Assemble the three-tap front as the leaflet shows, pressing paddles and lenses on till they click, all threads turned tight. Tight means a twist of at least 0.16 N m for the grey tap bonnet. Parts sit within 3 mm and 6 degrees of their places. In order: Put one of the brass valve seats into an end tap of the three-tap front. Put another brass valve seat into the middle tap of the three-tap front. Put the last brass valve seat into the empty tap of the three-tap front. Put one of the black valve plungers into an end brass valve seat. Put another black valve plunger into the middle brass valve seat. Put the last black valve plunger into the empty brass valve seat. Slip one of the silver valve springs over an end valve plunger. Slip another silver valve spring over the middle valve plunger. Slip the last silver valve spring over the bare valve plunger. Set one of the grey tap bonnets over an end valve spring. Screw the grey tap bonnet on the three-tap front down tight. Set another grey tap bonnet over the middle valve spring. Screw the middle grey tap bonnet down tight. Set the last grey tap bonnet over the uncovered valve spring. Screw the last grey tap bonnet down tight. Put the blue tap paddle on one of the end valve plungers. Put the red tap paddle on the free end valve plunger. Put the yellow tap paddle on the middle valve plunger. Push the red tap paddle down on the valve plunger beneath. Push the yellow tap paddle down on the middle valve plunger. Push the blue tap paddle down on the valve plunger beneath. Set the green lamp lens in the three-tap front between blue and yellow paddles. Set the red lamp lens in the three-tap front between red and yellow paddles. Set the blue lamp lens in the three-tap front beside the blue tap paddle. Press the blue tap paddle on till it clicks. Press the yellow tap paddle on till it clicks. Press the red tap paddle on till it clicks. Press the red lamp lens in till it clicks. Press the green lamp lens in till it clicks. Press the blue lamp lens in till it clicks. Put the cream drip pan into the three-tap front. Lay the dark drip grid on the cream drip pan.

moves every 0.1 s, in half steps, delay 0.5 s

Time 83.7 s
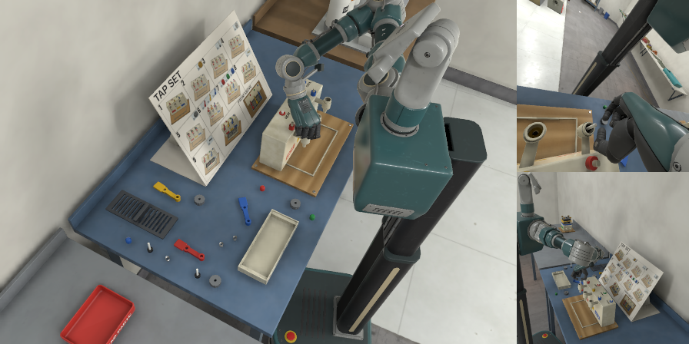C553 R551761481500600501554500416006t517532606i518562607m506543573r490540565l479539559e597683534

R441524417e402544472
R440524419
R440526419
R440526419
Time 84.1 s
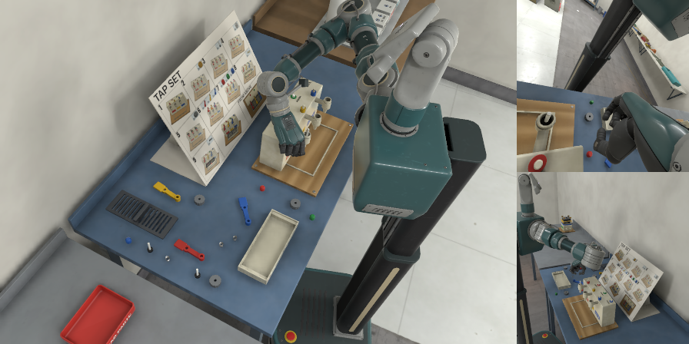C553 R538764464501600501554500416006t517532606i518562607m506543574r490540566l478539560e575696533

R441526417
R441526417
R440528419e426528436
R440528419
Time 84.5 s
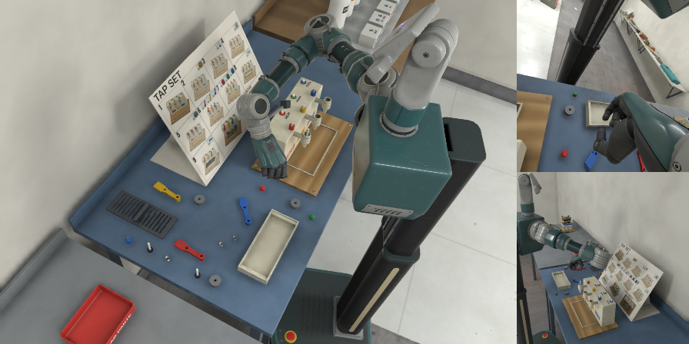C553 R526769449501600501554500416006t517532606i518562607m506543574r490540566l478539560e559704528

R440526419
R443526417
R442526419
R440528419
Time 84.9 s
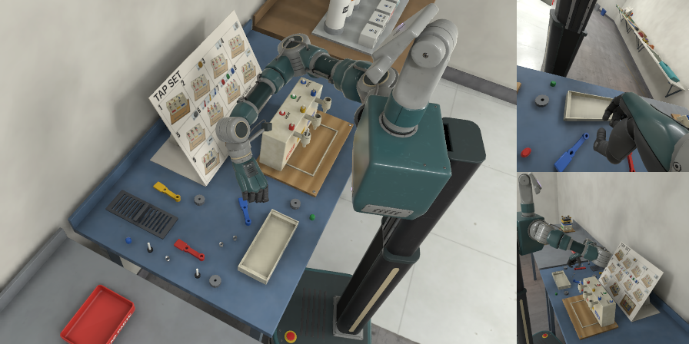C553 R511775430501600501554500416006t517532606i518562607m506543574r490540566l478539560e537715512

R440528419e453514409
R440528419e458510406
R442528421e465510402
R448528429e474510406
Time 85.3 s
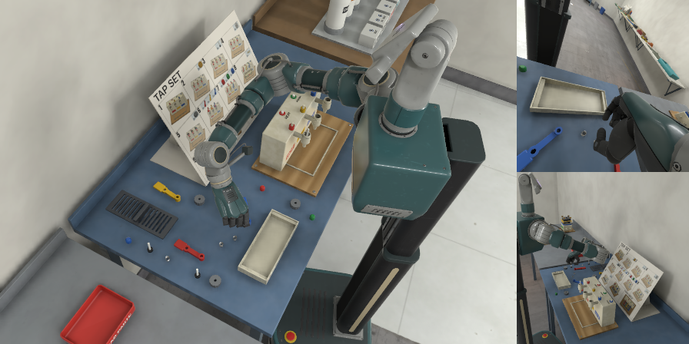C553 R498781413501600501554500416006t517531606i518562607m506543574r490540566l478539560e524720495

R458526439
R471522456
R483516474
hold
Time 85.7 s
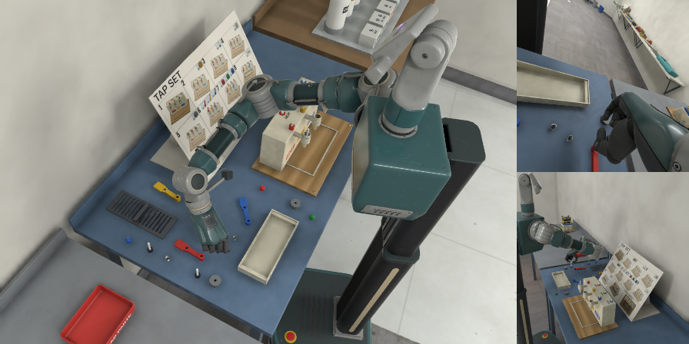C553 R485788396501600501554500416006t517531606i518562607m506543574r490540566l478539560e515723475

R500502498
hold
hold
R496510499
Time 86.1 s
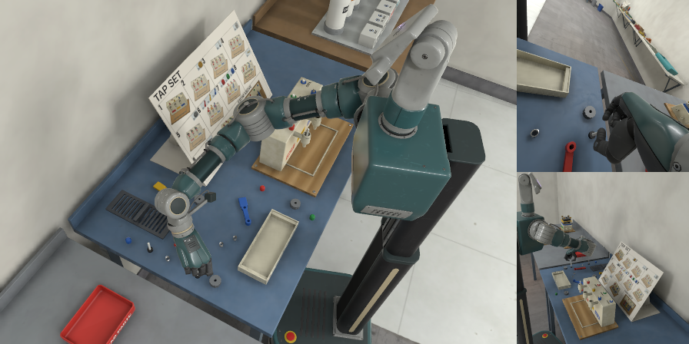C553 R476793385501600501554500416006t517531606i518562607m506543574r490540566l478539560e512725460

R492522498502500502500
R494528499
R498528500
R502522500
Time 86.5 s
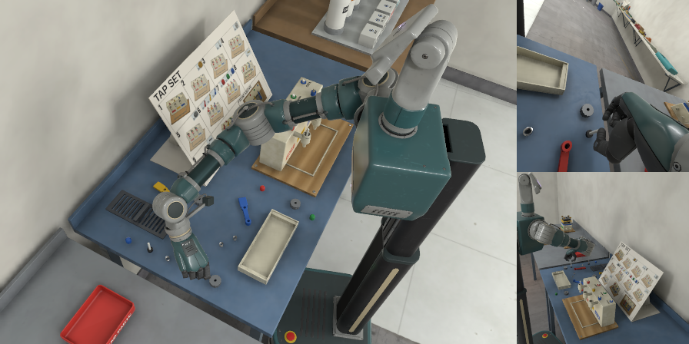C553 R476794384500600500553500416006t517531606i518562607m506543574r490540566l478539560e512725460

R502514498
hold
R502502498
hold
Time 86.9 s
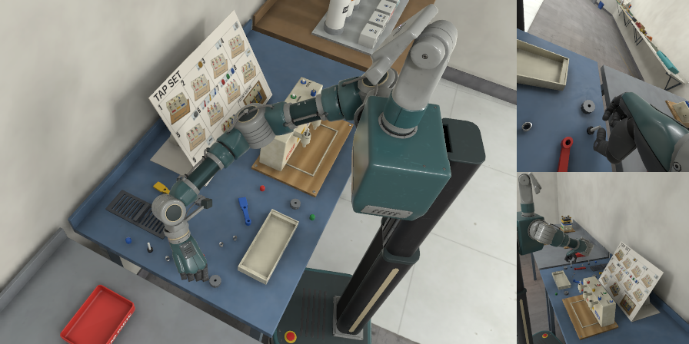C553 R474798385500600501553501415006t517531606i518562607m506543574r490540566l478539560e513726458

R502500500t500505500i500496500
hold
Ri500495500
Ri500495500
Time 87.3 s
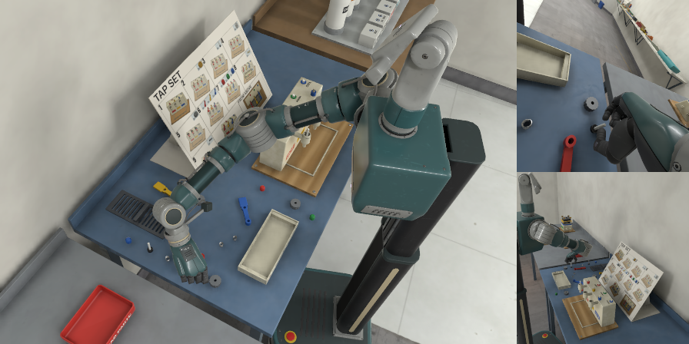C553 R474801385500600501554501416006t517531606i518562607m506543574r490540566l478539560e513728456

Rt500501500i500495500
Rt500501500i501495500
Rt500498500i500499500
Rt500500498i500498498m500500499r500500499l500500499
Rt500502498i500498498m500500497r500500497l501500497
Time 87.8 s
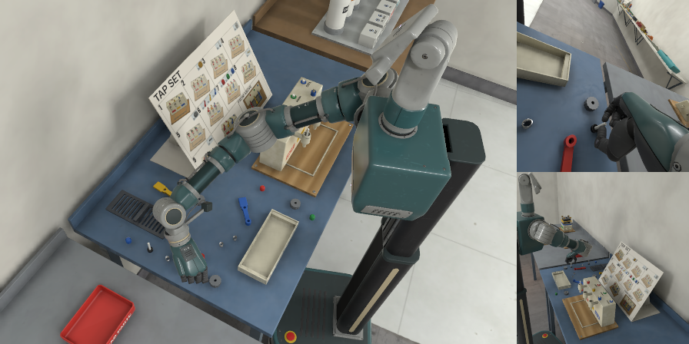C553 R474801385500600501554501416000t517536606i518559608m506543574r490540566l478539560e513728456

Rt501504499i501497499
Rm500500497r500500497l501500497
Rm500500497r500500497l500500498
Rt500503499i500497499m500500497l500500498
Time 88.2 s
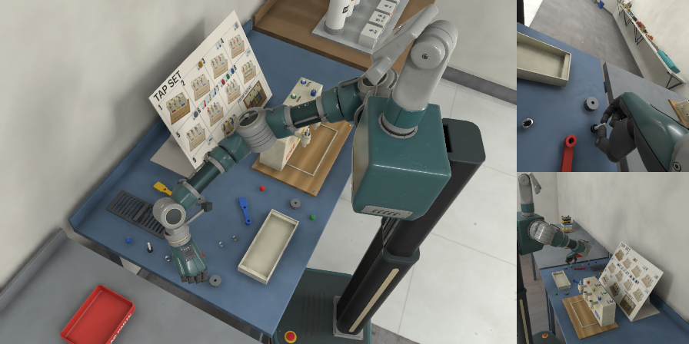C553 R474801385500600501553501416000t517536607i519555608m506543574r490540566l478539560e513728456

Rm500500497r500501498l500501498
Rr500501498
R502494498
R504482501
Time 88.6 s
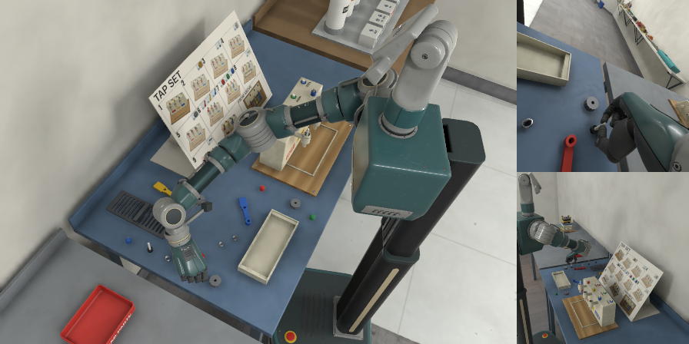C553 R474801385500600501553501416000t518537606i519554608m506544571r490540563l479539556e513728456

R508464508
R516448518e493478548
R527436535500502500500e498472571
R541432552500504498500e508474590
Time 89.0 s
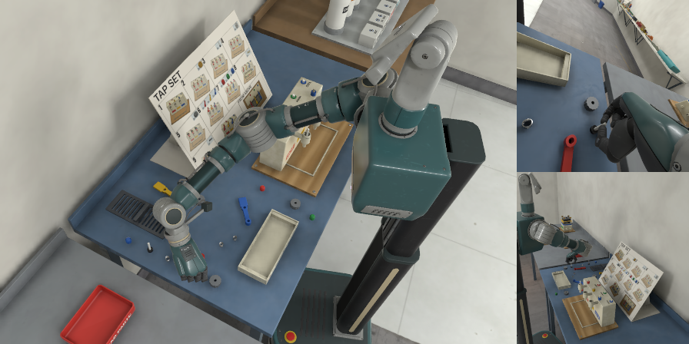C553 R474801385500600501553501416000t517537606i519554608m506544567r491541560l479540554e513728456

R551436565500504498500e520476601
R555446572500504500500e528478601
R557452574500504500500e537478599
R559458575500506498500e544480594
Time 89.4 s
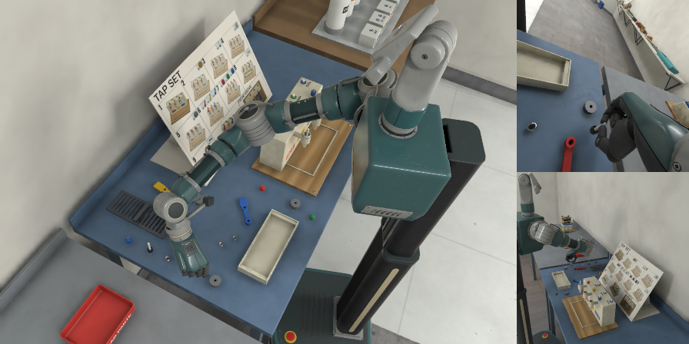C553 R476793387499600501553501415000t517537606i519554608m506544567r491541560l479540554e513724467

R560460577500506498500e549478589
R560464579500506498500e556476587
R562468580500504498500e563476582
R562470580500504498500e569474577
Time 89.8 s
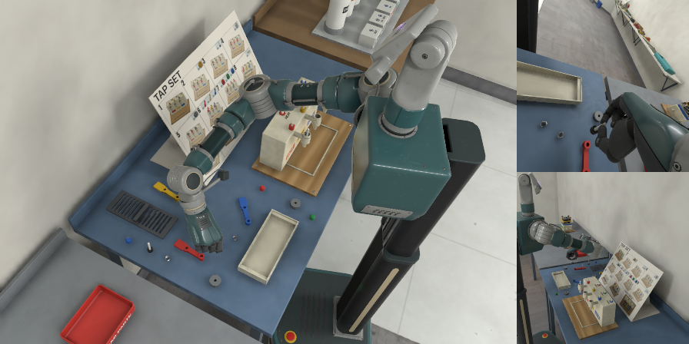C553 R487780402499600501551501414000t517537606i519554608m506544567r491541560l479540554e519718488

R562470580500506498500e575470575
R562470580500506498500e583468570
R562470580500506498500e588464565
R564470578500504498500
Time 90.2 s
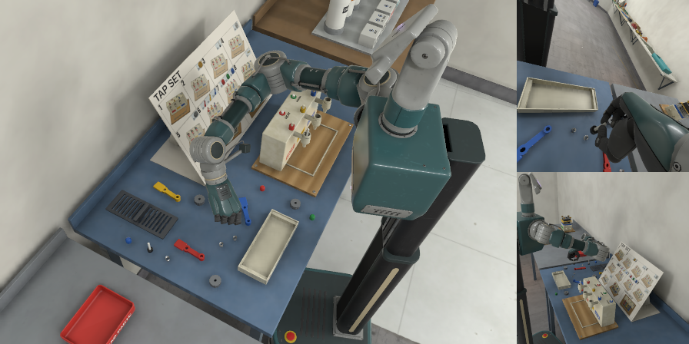C553 R499772419499600501547501412000t517537606i519554608m506544567r491541560l479540554e531713507

R562470578500504498500
R562470580500506498500
R562472580500506498500
R562470580500506500500
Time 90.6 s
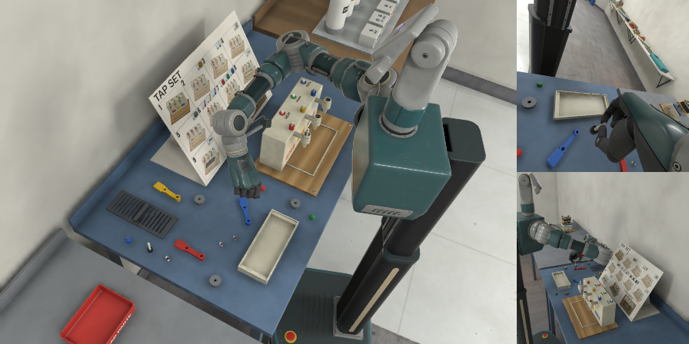C553 R513765436499600500543501410000t517537606i519554608m506544567r491541560l479540554e548706523

R562470580500506500500
R562470580
R562472580502504498500
R562474580500506498500
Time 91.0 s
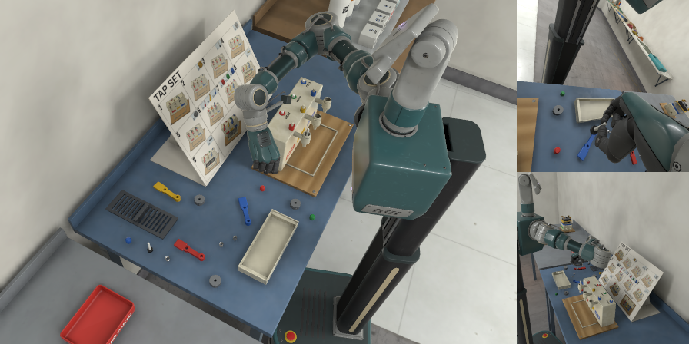C553 R524760451500600500540500408000t517537606i519554608m506544567r491541560l479540554e565700530

R564474580500506498500
R563476582e603452472
R563480582500504500500e592458465
R561486582500504500500
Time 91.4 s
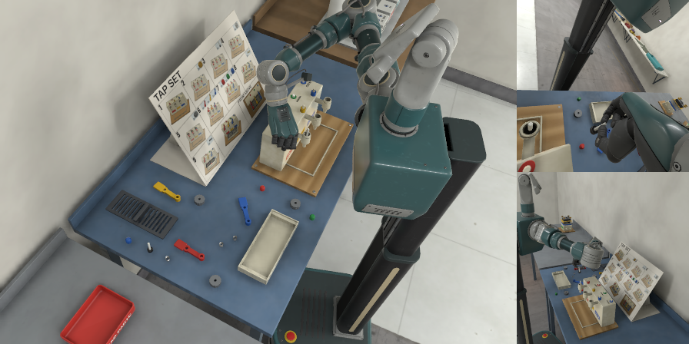C553 R537753469500600500536500407000t517537606i519554608m506544567r491541560l479540554e589687535

R558498577502504498500
R550510567
R536520547500502498500
R519524525
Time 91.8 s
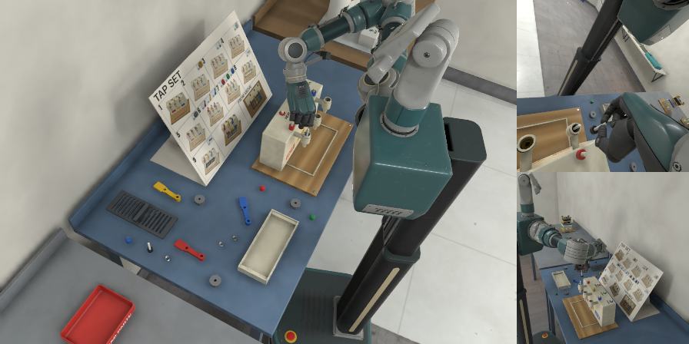C553 R552747489500600500533500406000t517537606i519554608m506544567r491541559l479540554e616673528

R506520508
R500510500
R500502498
hold
